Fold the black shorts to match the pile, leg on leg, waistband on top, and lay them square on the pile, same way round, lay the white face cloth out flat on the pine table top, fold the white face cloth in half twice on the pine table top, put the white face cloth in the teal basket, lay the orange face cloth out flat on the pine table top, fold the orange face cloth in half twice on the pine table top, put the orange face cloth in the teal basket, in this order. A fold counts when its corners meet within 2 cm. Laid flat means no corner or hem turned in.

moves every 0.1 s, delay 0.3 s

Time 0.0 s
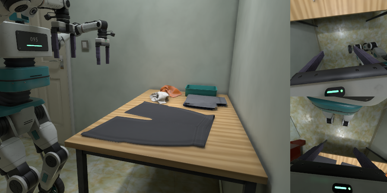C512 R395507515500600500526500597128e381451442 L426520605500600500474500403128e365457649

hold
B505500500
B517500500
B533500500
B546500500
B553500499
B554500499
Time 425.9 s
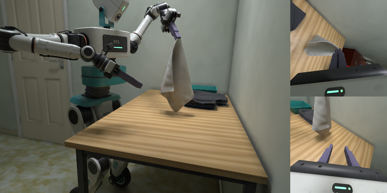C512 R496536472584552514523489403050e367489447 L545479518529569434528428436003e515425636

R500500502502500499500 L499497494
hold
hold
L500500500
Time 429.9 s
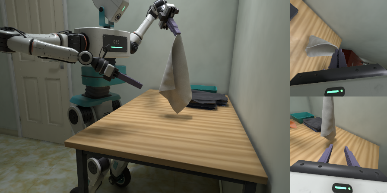C512 R496536474586547520523500403050e365489448 L543475508532567433528426440003e519425628

hold
hold
hold
hold
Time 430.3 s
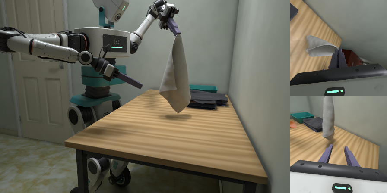C512 R496536474586547520523500403050e365489448 L543475508532567433528426440003e519425628

hold
hold
hold
hold
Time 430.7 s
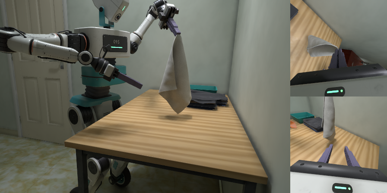C512 R496536474586547520523500403050e365489448 L543475508532567433528426440003e519425628

hold
hold
hold
hold
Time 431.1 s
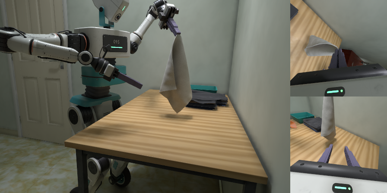C512 R496536474586547520523500403050e365489448 L543475508532567433528426440003e519425628

hold
hold
hold
hold
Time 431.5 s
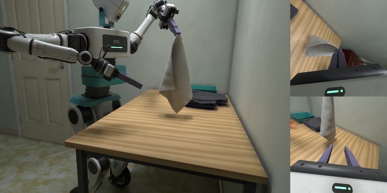C512 R496536474586547520523500403050e365489448 L543475508532567433528426440003e519425628

hold
hold
hold
hold
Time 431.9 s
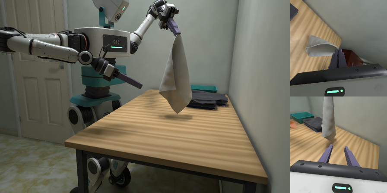C512 R496536474586547520523500403050e365489448 L543475508532567433528426440003e519425628

hold
hold
hold
hold
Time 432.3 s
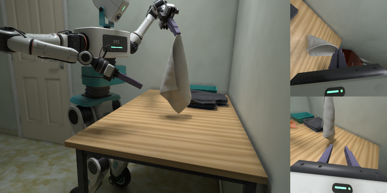C512 R496536474586547520523500403050e365489448 L543475508532567433528426440003e519425628

hold
hold
hold
hold
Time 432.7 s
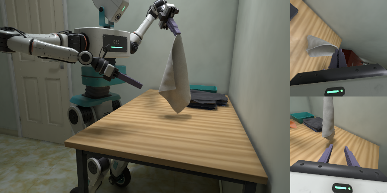C512 R496536474586547520523500403050e365489448 L543475508532567433528426440003e519425628

hold
hold
hold
hold
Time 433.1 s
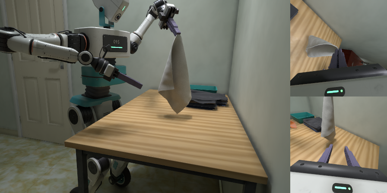C512 R496536474586547520523500403050e365489448 L543475508532567433528426440003e519425628

hold
hold
hold
hold
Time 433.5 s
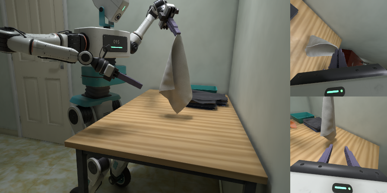C512 R496536474586547520523500403050e365489448 L543475508532567433528426440003e519425628

hold
hold
hold
hold
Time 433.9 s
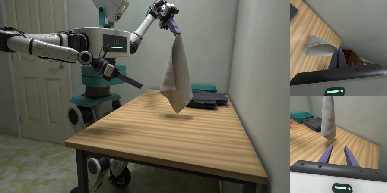C512 R496536474586547520523500403050e365489448 L543475508532567433528426440003e519425628

hold
hold
hold
hold
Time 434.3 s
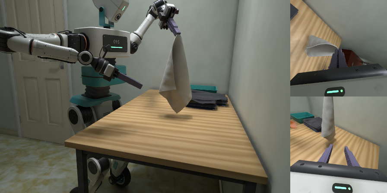C512 R496536474586547520523500403050e365489448 L543475508532567433528426440003e519425628

hold
hold
hold
hold
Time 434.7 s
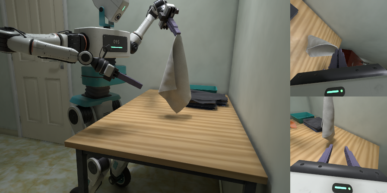C512 R496536474586547520523500403050e365489448 L543475508532567433528426440003e519425628

hold
hold
hold
hold
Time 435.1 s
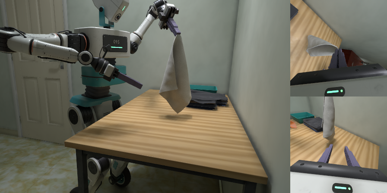C512 R496536474586547520523500403050e365489448 L543475508532567433528426440003e519425628

hold
hold
hold
hold
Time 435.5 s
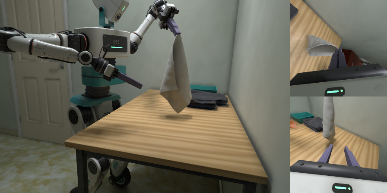C512 R496536474586547520523500403050e365489448 L543475508532567433528426440003e519425628

hold
hold
hold
hold
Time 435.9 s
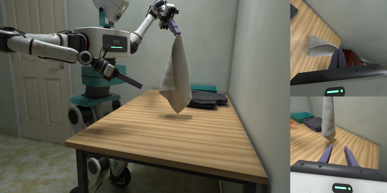C512 R496536474586547520523500403050e365489448 L543475508532567433528426440003e519425628

hold
hold
hold
hold
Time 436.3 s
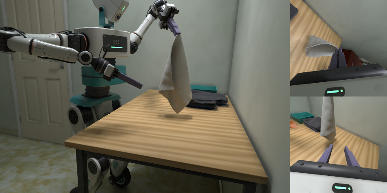C512 R496536474586547520523500403050e365489448 L543475508532567433528426440003e519425628

hold
hold
hold
hold
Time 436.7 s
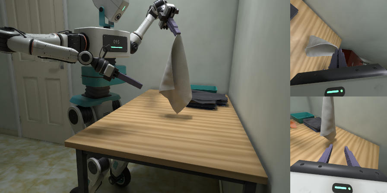C512 R496536474586547520523500403050e365489448 L543475508532567433528426440003e519425628

hold
hold
hold
hold
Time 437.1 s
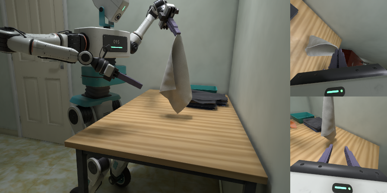C512 R496536474586547520523500403050e365489448 L543475508532567433528426440003e519425628

hold
hold
hold
hold
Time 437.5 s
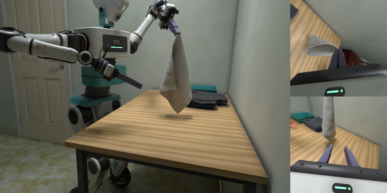C512 R496536474586547520523500403050e365489448 L543475508532567433528426440003e519425628

hold
hold
hold
hold
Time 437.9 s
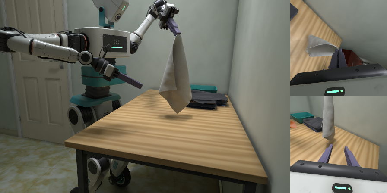C512 R496536474586547520523500403050e365489448 L543475508532567433528426440003e519425628

hold
hold
hold
hold
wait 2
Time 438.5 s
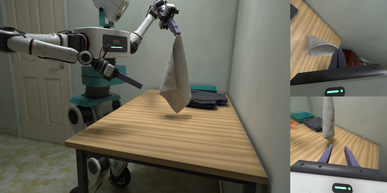C512 R496536474586547520523500403050e365489448 L543475508532567433528426440003e519425628

hold
hold
hold
hold
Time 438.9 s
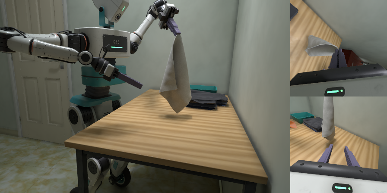C512 R496536474586547520523500403050e365489448 L543475508532567433528426440003e519425628

hold
hold
hold
hold
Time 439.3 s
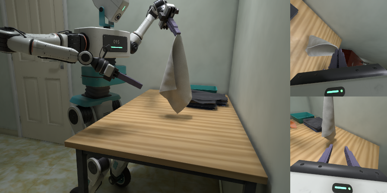C512 R496536474586547520523500403050e365489448 L543475508532567433528426440003e519425628

hold
hold
hold
hold
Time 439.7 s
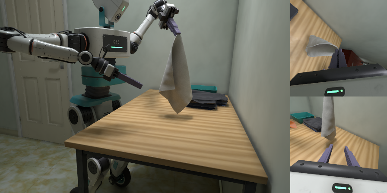C512 R496536474586547520523500403050e365489448 L543475508532567433528426440003e519425628

hold
hold
hold
hold
hold
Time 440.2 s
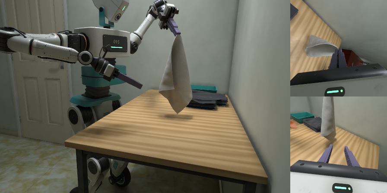C512 R496536474586547520523500403050e365489448 L543475508532567433528426440003e519425628

hold
hold
hold
hold
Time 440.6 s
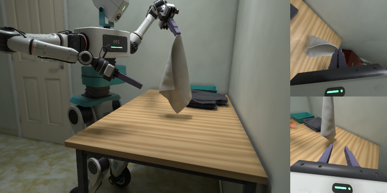C512 R496536474586547520523500403050e365489448 L543475508532567433528426440003e519425628

hold
hold
hold
hold
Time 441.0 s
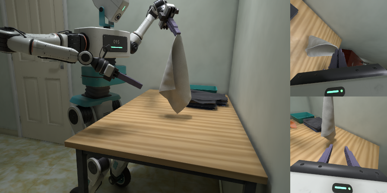C512 R496536474586547520523500403050e365489448 L543475508532567433528426440003e519425628

hold
hold
hold
hold
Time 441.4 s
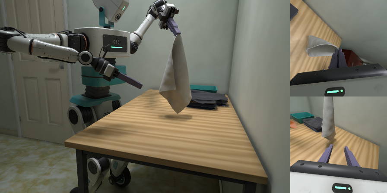C512 R496536474586547520523500403050e365489448 L543475508532567433528426440003e519425628

hold
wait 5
R501500501 L500500500500501500500e507506501
R501500501501499500500 L499500500500502500500e510509502
R501500501501498500500 L500500501500502500500e510508502
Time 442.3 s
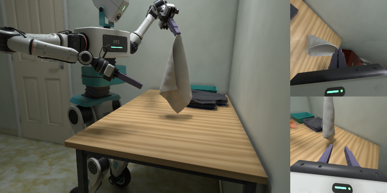C512 R496536474586547520523500403050e365489448 L543475508532567433528426440003e519425628

R501500501501498499500 L499499501500503500500e509508503
R501500502501498499500 L499500501500503500500e509509503
R501501503501498499500 L499500500500503500500e510510503
R502500503500497499500 L499500501500504500500e510509503
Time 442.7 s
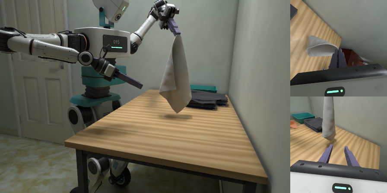C512 R496536474586547522524500403050e366489447 L543475508531567432527426439003e522428629

R502501503501496499500 L499500501500505500500e508508504
R502501503501496499500 L498500501500506500500
R502501504501496499500 L498500501501506500500
R502500504501496498500 L498500502501507500500
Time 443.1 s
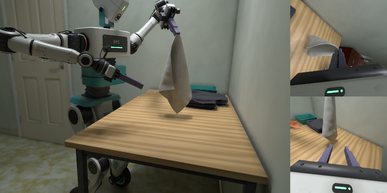C512 R497536475586545525528501404050e367489447 L542475508527567431524426437003e526432630

R503501504502495498500 L498500502500507500500
R503500505502495498500 L498500502500508500500
R503501505502495498500 L497500502501509500500
R503501505502494498500 L497500502501509500500
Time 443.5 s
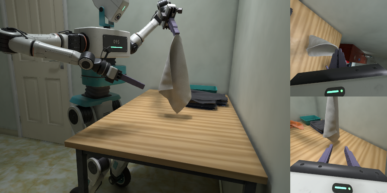C512 R498537477585543531533502406050e368490446 L541475509520568429518426435003e529435632

R504501505502494498500 L497500502500509500500
R504500506501494497500 L498500502500509500500
R504500506501494497500 L498500502501509500500
R503501505502493498500 L497500502501510500500
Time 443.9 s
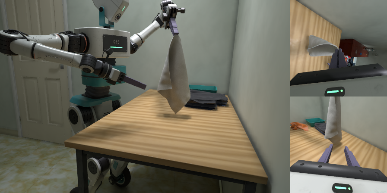C512 R499537479583539539541504409050e371492445 L540476510511568428509427432003e532439633

R503501505502493498500 L497500502501509500500
R504501506502494498500 L497500502500509500500
R504500506502494498500 L497500502500509500500
R504500505502494497500 L497500502501510500500
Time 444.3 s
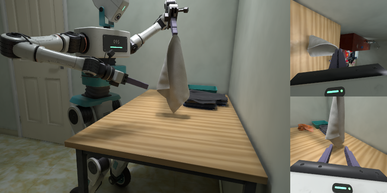C512 R501537481580535548550504414050e374495444 L539475511501569428499428431003e535444633

R503501505502494497500 L497500502501510500500
R503501506502494498500 L497500501500509500500
R504501506502494498500 L497500502500509500500
R504501506502494498500e513503497 L497500503501509499500
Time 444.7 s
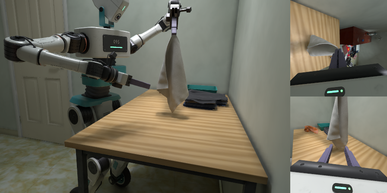C512 R502538484576531557558505419050e378498443 L538476512491570429490428431003e538447633

R503500505502494498500e512505498 L497500502501509499500
R503500505502494497500e512508499 L497500501501509500500
R503501506502494497500e512507499 L497501502501510500500
R504501506502494498500 L497500502500510500500
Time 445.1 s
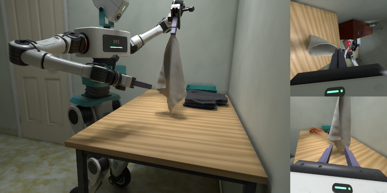C512 R504538486572526565566505425050e383501442 L537476513482570431480429433003e540449631

R504501505502494498500 L497500502500509500500
R504501505502494498500 L497500502501509500500
R503501505502494498500 L497500502501509500500
R503501506502494498500 L497500502501509500500
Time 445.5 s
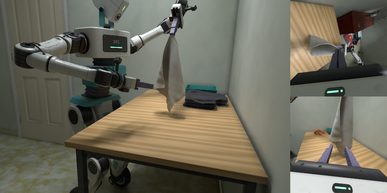C512 R506538489566521572573505432050e388504441 L535476514472571435470429436003e541451628

R504501506502494498500 L498500502501509500500
R504500506502494498500 L497500502500510500500
R503501505502494498500 L497500502500509500500
R503501505502494498500 L497500502501509500500
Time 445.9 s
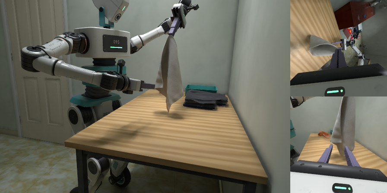C512 R507539491560517578579504439050e394507441 L534476515463572441461430440003e542452624

R503501505502494497500 L497500502501509500500
R503501505502495498500 L497500502500508500500
R503500505501495498500 L498500502500507500500
R503500504501495498500 L498500502501507499500
